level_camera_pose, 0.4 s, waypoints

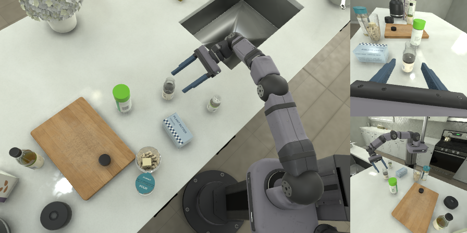R 119 923 525, -75 50 -43, -48 2 87, 84. Camera 1024, 10 93 36, 99 -11 0
R530731381425550457452502587084

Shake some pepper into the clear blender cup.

R520737376425550457452502587084
